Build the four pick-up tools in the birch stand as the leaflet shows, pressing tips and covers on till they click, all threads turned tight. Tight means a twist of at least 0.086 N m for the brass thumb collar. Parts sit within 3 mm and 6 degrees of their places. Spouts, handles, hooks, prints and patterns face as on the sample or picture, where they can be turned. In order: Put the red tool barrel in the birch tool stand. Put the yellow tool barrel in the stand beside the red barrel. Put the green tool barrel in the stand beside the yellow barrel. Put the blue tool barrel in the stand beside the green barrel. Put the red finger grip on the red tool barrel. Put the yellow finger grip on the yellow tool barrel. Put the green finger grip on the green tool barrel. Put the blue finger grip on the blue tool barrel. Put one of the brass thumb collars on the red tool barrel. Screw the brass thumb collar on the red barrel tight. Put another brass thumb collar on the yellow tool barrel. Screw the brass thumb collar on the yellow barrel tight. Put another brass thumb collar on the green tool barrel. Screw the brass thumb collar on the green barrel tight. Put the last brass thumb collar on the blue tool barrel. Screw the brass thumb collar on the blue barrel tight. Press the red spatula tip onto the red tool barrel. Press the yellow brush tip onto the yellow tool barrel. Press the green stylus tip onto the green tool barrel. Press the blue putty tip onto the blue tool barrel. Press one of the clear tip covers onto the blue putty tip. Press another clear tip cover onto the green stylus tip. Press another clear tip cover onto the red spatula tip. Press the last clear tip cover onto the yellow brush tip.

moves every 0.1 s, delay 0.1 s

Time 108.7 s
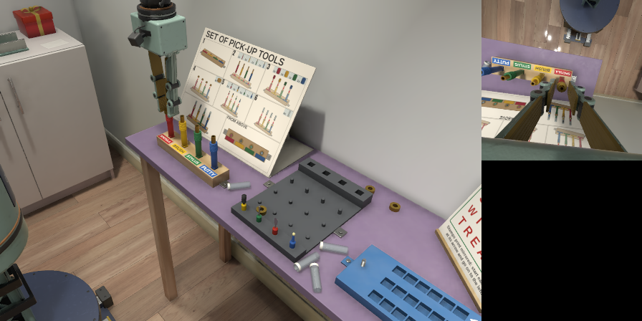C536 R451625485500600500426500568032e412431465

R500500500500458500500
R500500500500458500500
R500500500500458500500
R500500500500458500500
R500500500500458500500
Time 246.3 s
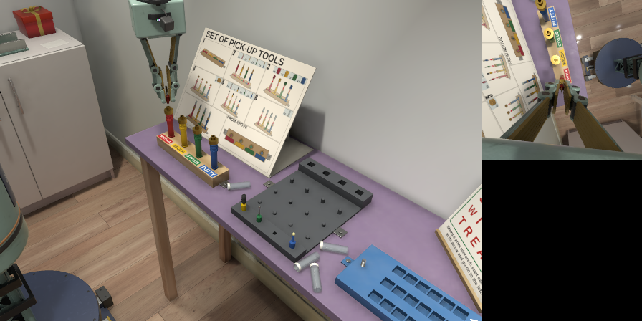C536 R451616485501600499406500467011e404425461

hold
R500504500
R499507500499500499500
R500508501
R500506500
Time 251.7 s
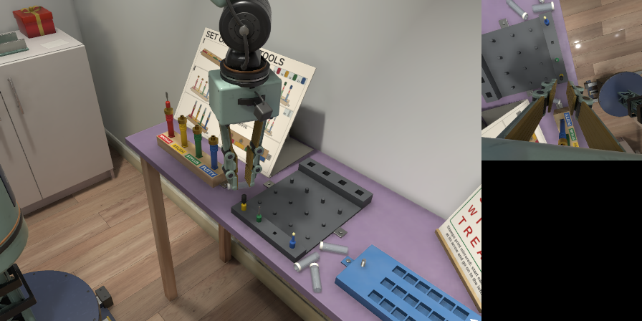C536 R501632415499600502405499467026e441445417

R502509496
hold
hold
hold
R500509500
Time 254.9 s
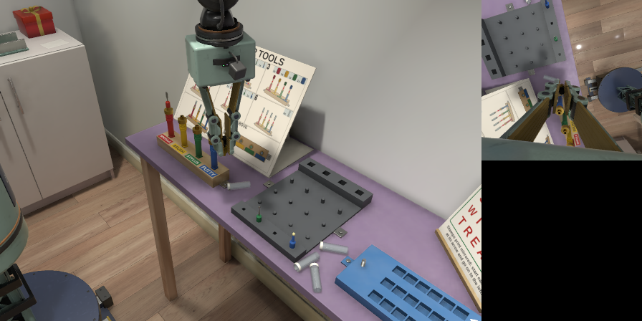C536 R489618433502600499406501467011e426433429

R468488545
R469492546
R468495546
R470499544
R471502541
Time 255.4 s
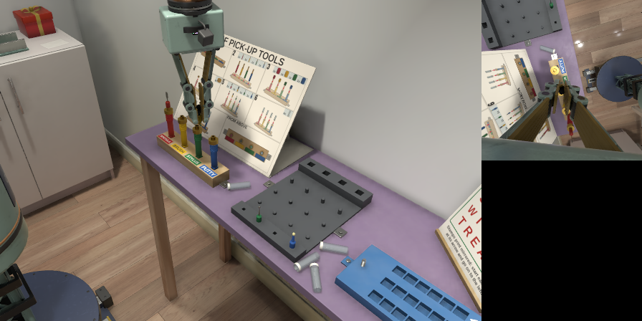C536 R473612456502600499406501467011e413426442

R477505535
R482506527
R488508517
R493509510501500501500
R497507505
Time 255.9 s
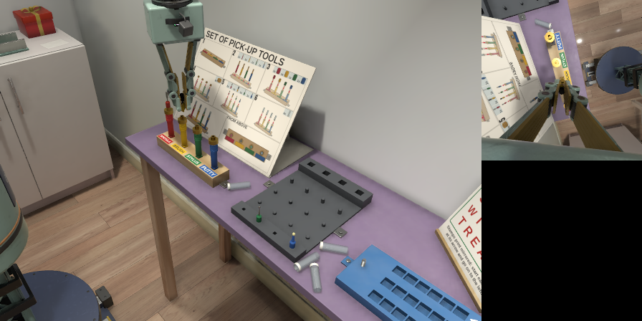C536 R462614472501600499406500467011e409426452

hold
hold
hold
hold
R500503500500500499500
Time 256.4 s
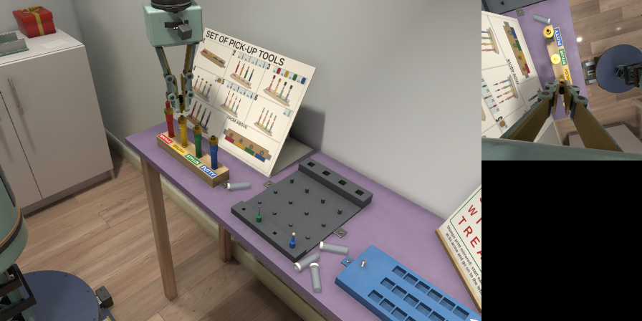C536 R462616473500600500406500467011e411427453

R499505499
R499507499500500499500
R500507500
R501507501
R500507500
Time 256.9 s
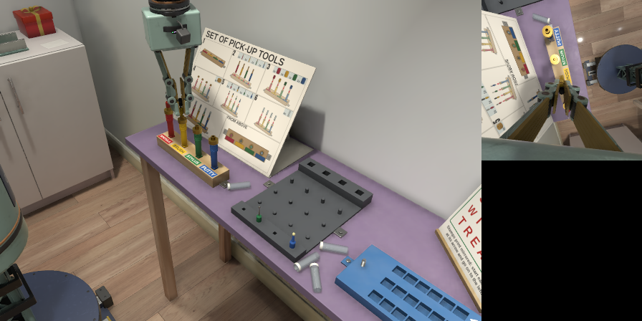C536 R461619473501600500406501467011e412428454

R500508500
R500509500
R500510500
R500509500
R500508500
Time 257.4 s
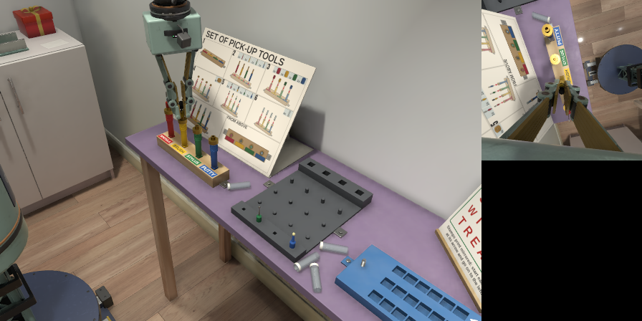C536 R462621473501600500406501467011e414429455

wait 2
R500505500
R500501500
R500499500
R500496500
hold
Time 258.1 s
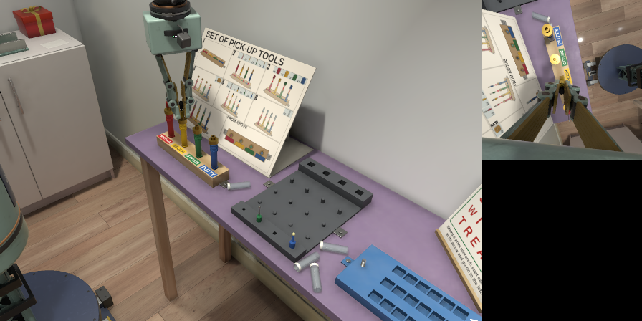C536 R462620473501600500406501467011e414429455

hold
hold
hold
R500502500
R500504500500500500512
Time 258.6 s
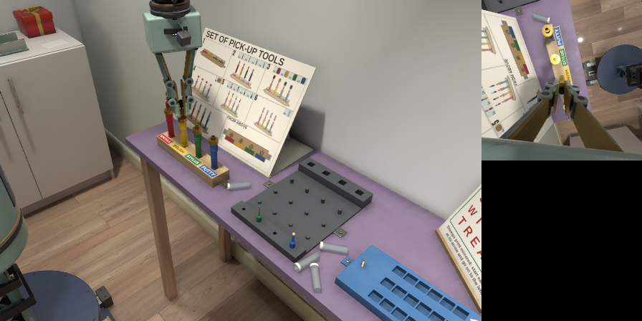C536 R462620473501600500406501467011e413428454

hold
hold
hold
R500499500
R500492500
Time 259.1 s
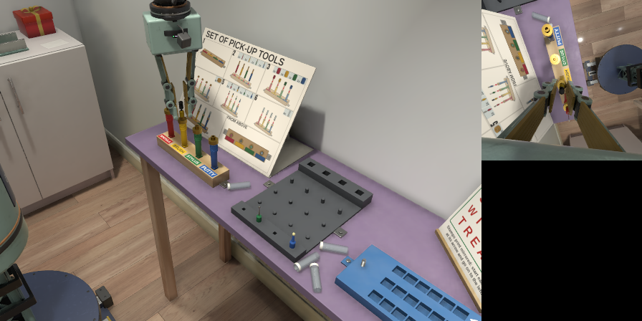C536 R462621473501600500406501467023e414429455

R500483500
R500472500
R500466500500500500503
R498472498
R499484495
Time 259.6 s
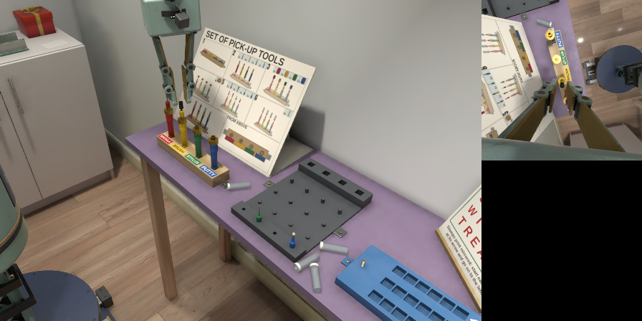C536 R462610473502600500406502467023e405423451

R507498485
R516507474
R525514464
R530516459
R532517456
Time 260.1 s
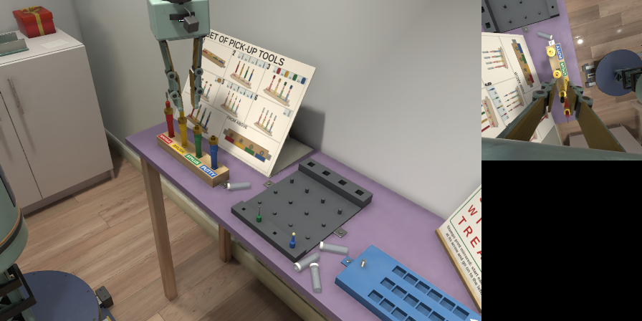C536 R469610461501600500406501467026e407423445

R532518455
R532517456
R533518456
R533518456498500499500
R533518456
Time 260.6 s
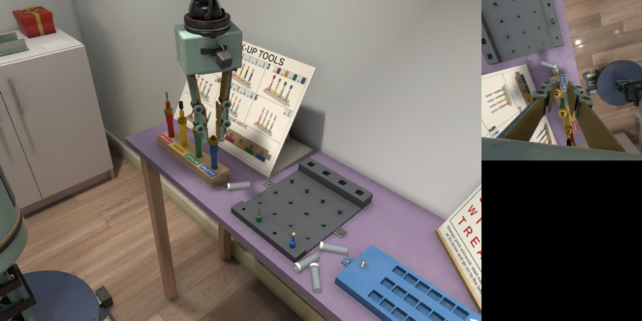C536 R483618441500600501406500467026e424432433

R532518456499500499500
R532518456
R533518456
R532518458
R528519462
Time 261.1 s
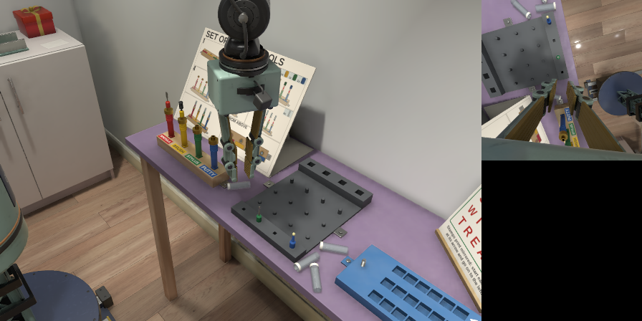C536 R502628416499600502406500467026e438443418

R523518470
R515514481
R507511490
R503506496
R501503499
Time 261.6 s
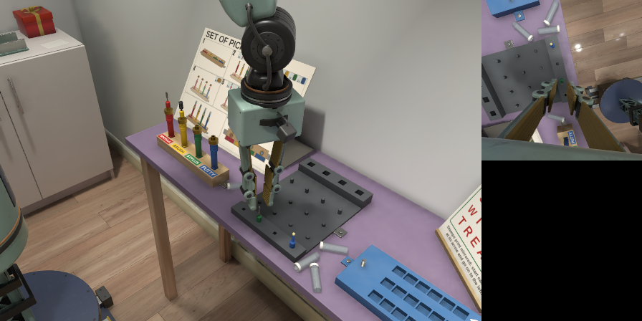C536 R510635404499600501406500467026e447452410

hold
R499500501499500500500
R500500500
hold
R500501500
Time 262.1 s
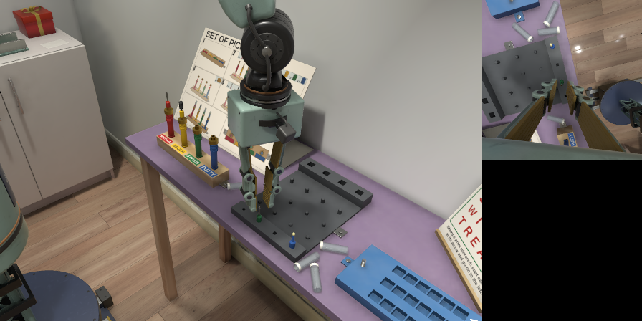C536 R510636404500600500406500467026e447452410

R500508500
R500517500
R500524500
R499524500
R499519500
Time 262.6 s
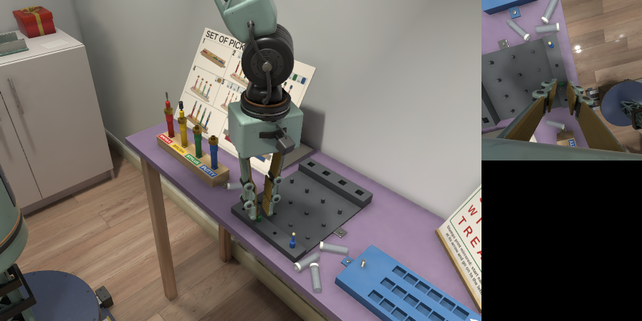C536 R510642404500600500406500467026e451456410

R500513500
hold
R500502500
hold
R500500500500500500474
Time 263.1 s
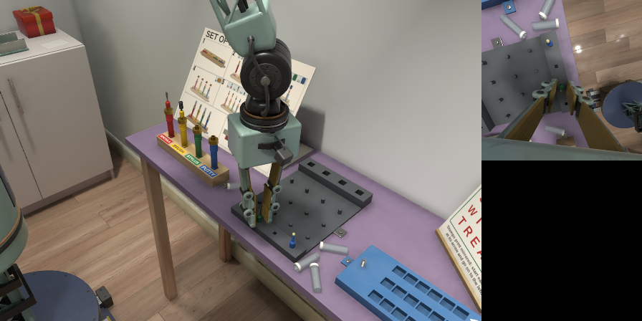C536 R510648404500600500406500467026e454460410

hold
hold
hold
hold
hold
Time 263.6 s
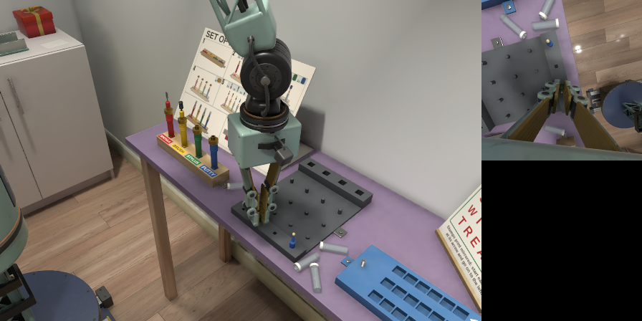C536 R510648404500600500406500467011e454460410

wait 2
R500492501
R498483503
R492470511
R487463520
R479462530
R475467536
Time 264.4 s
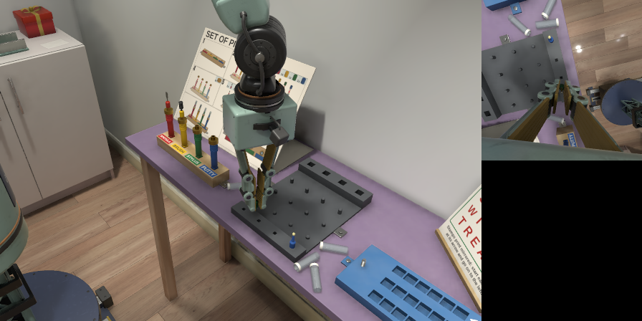C536 R508639407501600500406501467011e446451413

R472473541
R472474542
R472476543
R471477543
R470479543
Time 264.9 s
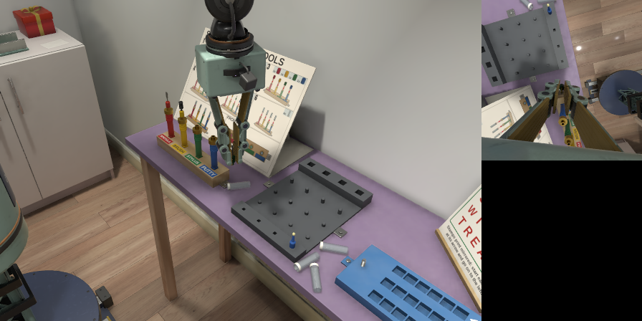C536 R494622429502600499406501467011e431437427

R470480543
R471483544
R471487543
R475497538
R480506530
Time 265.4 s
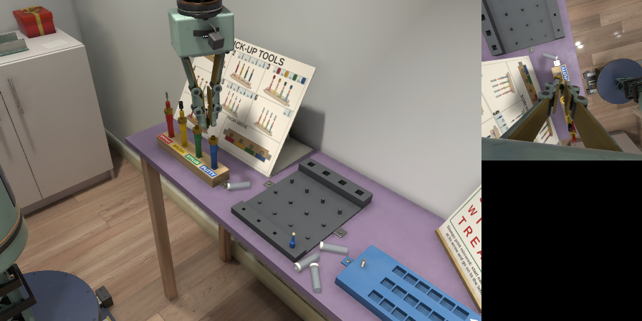C536 R479612451501600498406501467011e416428440

R488511519
R493511510
R497507503
hold
R500500500
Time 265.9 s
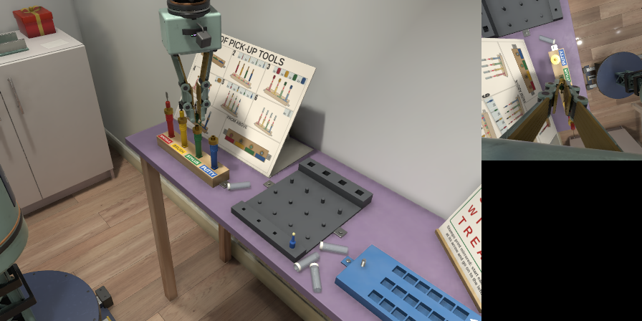C536 R473616461500600500406500467011e416429445

hold
hold
hold
R500503500
R500506500
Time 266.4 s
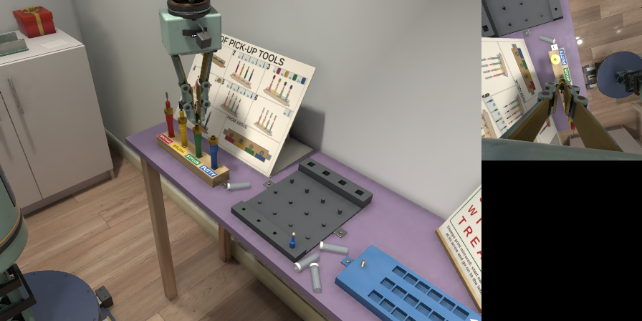C536 R473616461500600500406500467011e416429445

R500508500
R500507500
R500507500
R500507500
R500508500
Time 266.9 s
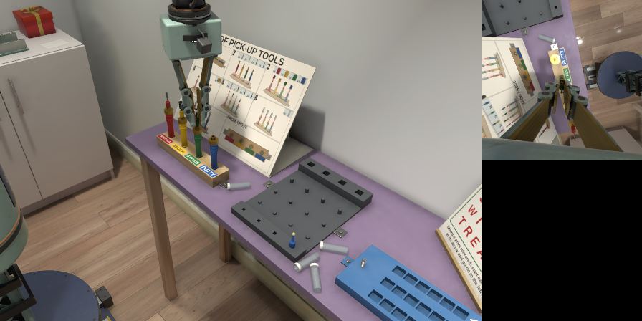C536 R473619461500600500406500467011e419430446

R500509500
R500509500
R500508500
R500509500
hold
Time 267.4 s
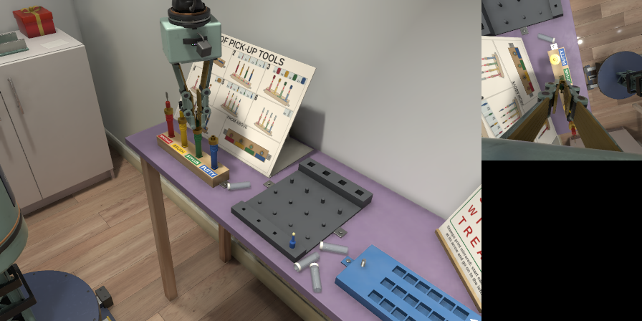C536 R473620461500600500406500467011e420431446

hold
R500505500
R500502500
R500499500
R500496500
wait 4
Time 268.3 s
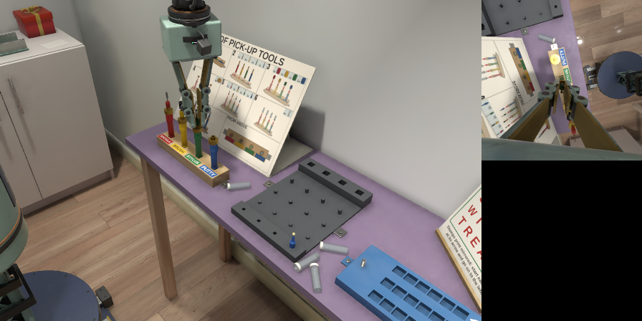C536 R473620461500600500406500467011e419431446

R500501500
R500503500500500500512
R500503500
hold
hold
R500499500
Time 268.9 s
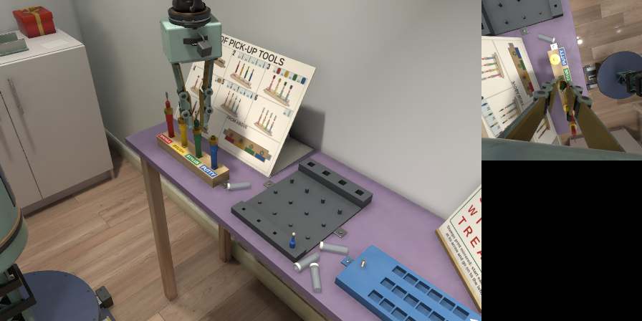C536 R473620461500600500406500467023e420431446

R500491500
R500482500
R500471500
R500467499500500500503
R500473495
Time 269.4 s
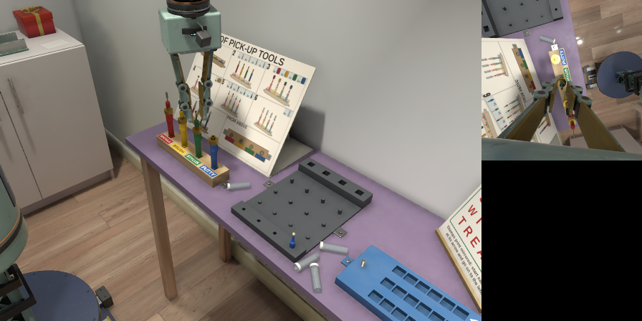C536 R473614461500600500406500467023e414427445

R503486490
R513501479
R522509468
R530515459
R532516455
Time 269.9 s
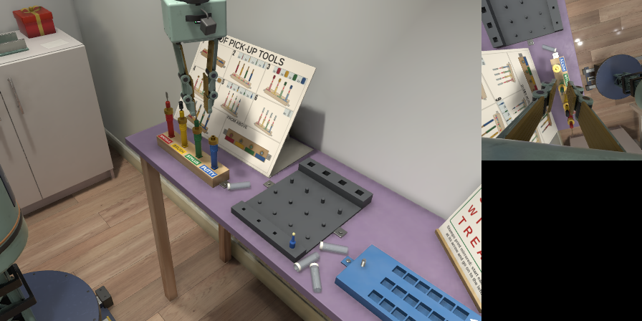C536 R477608452500600500406500467026e412425439

R534517453
R535517453
R535517454
R534517454
R534518454
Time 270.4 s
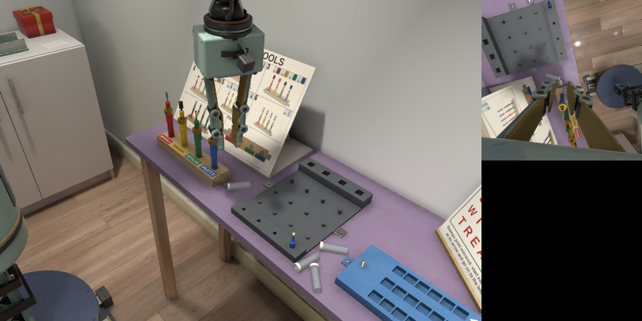C536 R495616429499600502406499467026e428435425

R535518454
R535518454
R535518454
R535518454
R534518455
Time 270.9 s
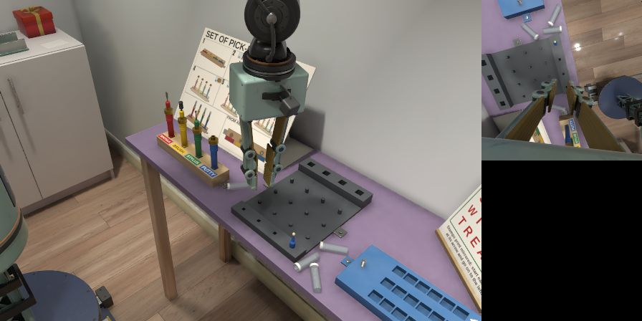C536 R512625405498600502406499467026e442447411

R530518460
R525518467
R517515479
R509512488
R504507496
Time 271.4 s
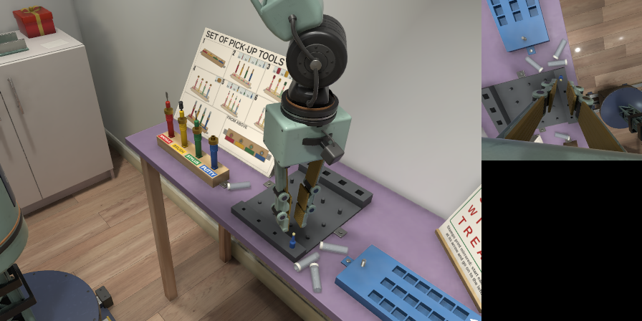C536 R526634386498600502406499467026e452459399

hold
hold
hold
R500509500
R500518500
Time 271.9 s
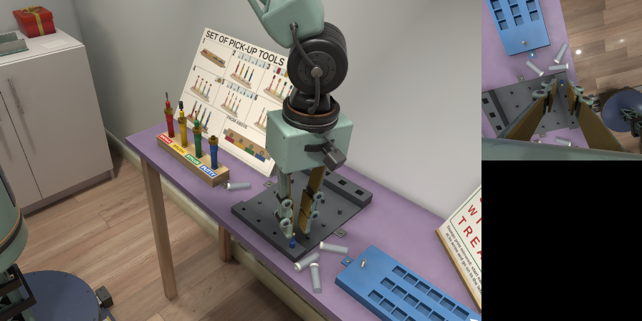C536 R527636385500600500406500467026e453460399

R500524500
R500523501
R500519501
R500514500
R500506500
